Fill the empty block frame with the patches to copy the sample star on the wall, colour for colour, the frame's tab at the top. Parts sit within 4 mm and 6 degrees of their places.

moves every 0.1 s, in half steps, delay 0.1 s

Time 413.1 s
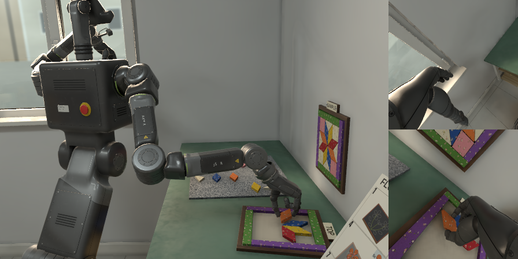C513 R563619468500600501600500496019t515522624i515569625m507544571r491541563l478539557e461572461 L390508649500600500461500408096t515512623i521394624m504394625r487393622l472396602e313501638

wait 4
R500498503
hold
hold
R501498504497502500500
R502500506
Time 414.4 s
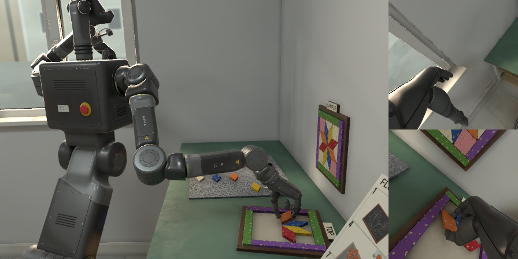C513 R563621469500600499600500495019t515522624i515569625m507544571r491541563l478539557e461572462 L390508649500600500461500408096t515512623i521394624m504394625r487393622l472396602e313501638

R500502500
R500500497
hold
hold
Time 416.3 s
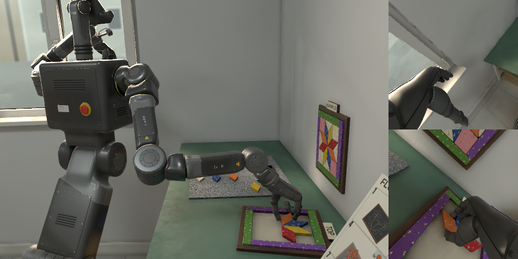C513 R563622468500600500600500496023t515520624i515572625m507544571r491541563l478539557e461572462 L390508649500600500461500408096t515512623i521394624m504394625r487393622l472396602e313501638

R499446511m500500503r500500502l500500502
R498422538500496500500i500506500
R493408568500490500500e510476481
R489410597500486500500m500500501r500499501
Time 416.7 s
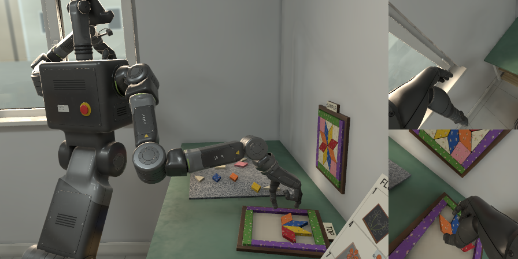C513 R563611472501600500600499497033t515514624i515580625m507544573r491541565l478539559e461570460 L390508649500600500461500408096t515512623i521394624m504394625r487393622l472396602e313501638

R485426614500484503500
R482444626500484503500
R480454630500484500500
R475464634500484500500
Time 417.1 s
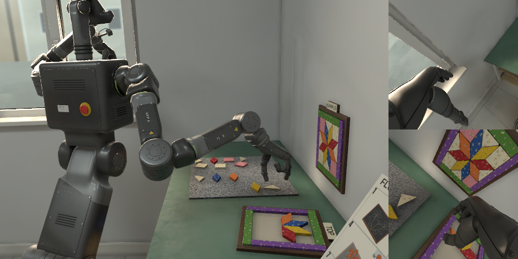C513 R560597494500600499600500507034t515513624i515580625m507544574r491540565l478539559e466568459 L390508649500600500461500408096t515512623i521394624m504394625r487393622l472396602e313501638

R473468634501484502500
R470474633501484502500
R468480635501486502500
R465486634500486500500e563502536
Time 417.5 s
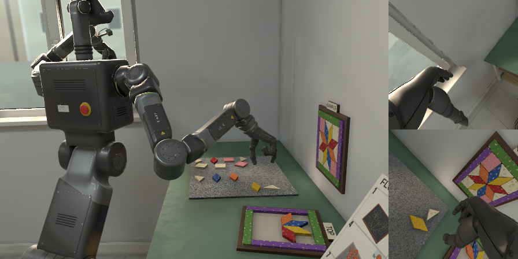C513 R554592519500600499598500518034t515513624i515580625m507544574r491540565l478539559e475569464 L390508649500600500461500408096t515512623i521394624m504394625r487393622l472396602e313501638

R463488634500486500500e567500541
R460492634500486500500e571500548
R458496632501486502500e571502558
R456502632501486502500
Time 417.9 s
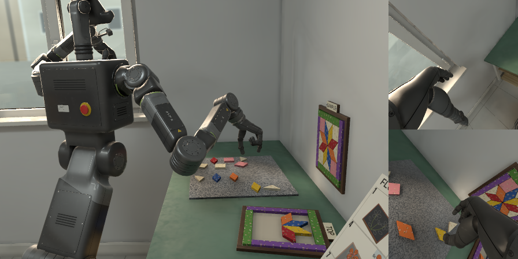C513 R547590545500600499596500526034t515513624i515580625m507544574r491540565l478539559e488570472 L390508649500600500461500408096t515512623i521394624m504394625r487393622l472396602e313501638

R453504629501486502500
R449508627500486500500
R449512627500486500500
R446518627500486500500
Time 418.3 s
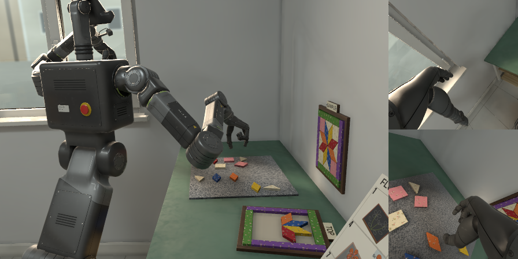C513 R538591570500600499594500535034t515513624i515580625m507544574r491540565l478539559e501570486 L390508649500600500461500408096t515512623i521394624m504394625r487393622l472396602e313501638

R444524624501486502500
R441532621501486502500
R441540618503486500500
R442550612503486500500
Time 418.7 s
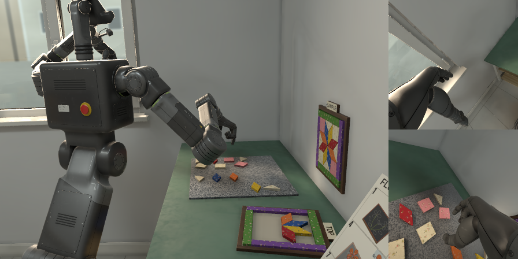C513 R528597594500600499590501543034t515513624i515580625m507544574r491540565l478539559e506575507 L390509649500600500461500408096t515512623i521394624m504394625r487393622l472396602e313501638

R443560604501486502500
R454566582501490502500
R466564559500492500500
R480556532
